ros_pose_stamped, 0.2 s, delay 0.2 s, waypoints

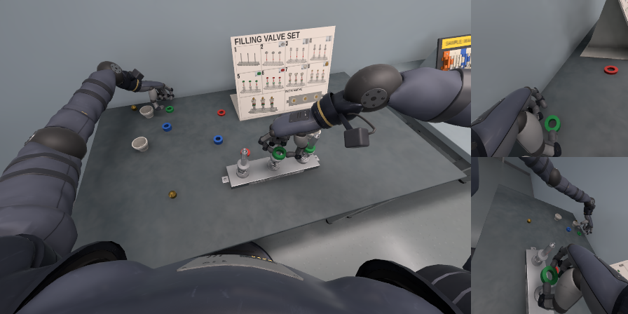R 370 -96 152, -9 2 -100, 26 97 0, 18, tips 17 23 107, 17 69 108, 6 45 63, -10 42 56, -22 42 51. L 698 340 31, -12 -32 -94, -94 34 0, 29, tips 15 -16 107, 16 -78 108, 6 -44 74, -10 -40 66, -21 -39 60. Base. Camera 121 4 505, 55 3 -83, 6 -100 0
right_pose: {position: {x: 0.3701, y: -0.0958, z: 0.1519}, orientation: {x: -0.131, y: -0.990, z: -0.004, w: 0.044}}
right_gripper: {position: 0.0183}
right_thumb: {thumb_x: 0.0174, thumb_y: 0.0234, thumb_z: 0.1066}
right_index: {index_x: 0.0171, index_y: 0.0687, index_z: 0.1079}
right_middle: {middle_x: 0.0061, middle_y: 0.0447, middle_z: 0.0628}
right_ring: {ring_x: -0.0096, ring_y: 0.0415, ring_z: 0.0565}
right_little: {little_x: -0.0217, little_y: 0.0420, little_z: 0.0509}
left_pose: {position: {x: 0.6976, y: 0.3398, z: 0.0313}, orientation: {x: 0.564, y: -0.807, z: 0.099, w: 0.143}}
left_gripper: {position: 0.0294}
left_thumb: {thumb_x: 0.0154, thumb_y: -0.0163, thumb_z: 0.1070}
left_index: {index_x: 0.0159, index_y: -0.0777, index_z: 0.1080}
left_middle: {middle_x: 0.0064, middle_y: -0.0436, middle_z: 0.0742}
left_ring: {ring_x: -0.0098, ring_y: -0.0400, ring_z: 0.0663}
left_little: {little_x: -0.0211, little_y: -0.0387, little_z: 0.0599}
base: {forward: 0.0000, left: 0.0000, turn_left: 0.000}

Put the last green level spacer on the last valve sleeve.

right_pose: {position: {x: 0.4106, y: -0.1089, z: 0.1710}, orientation: {x: -0.242, y: -0.969, z: -0.010, w: 0.044}}
right_gripper: {position: 0.0036}
right_thumb: {thumb_x: 0.0176, thumb_y: 0.0295, thumb_z: 0.1042}
right_index: {index_x: 0.0183, index_y: 0.0605, index_z: 0.1051}
right_middle: {middle_x: 0.0061, middle_y: 0.0448, middle_z: 0.0627}
right_ring: {ring_x: -0.0106, ring_y: 0.0435, ring_z: 0.0555}
right_little: {little_x: -0.0211, little_y: 0.0417, little_z: 0.0508}
left_pose: {position: {x: 0.6978, y: 0.3401, z: 0.0313}, orientation: {x: 0.561, y: -0.809, z: 0.099, w: 0.144}}
left_thumb: {thumb_x: 0.0152, thumb_y: -0.0159, thumb_z: 0.1070}
left_index: {index_x: 0.0158, index_y: -0.0784, index_z: 0.1073}
left_middle: {middle_x: 0.0064, middle_y: -0.0437, middle_z: 0.0743}
left_ring: {ring_x: -0.0099, ring_y: -0.0406, ring_z: 0.0656}
left_little: {little_x: -0.0209, little_y: -0.0386, little_z: 0.0599}
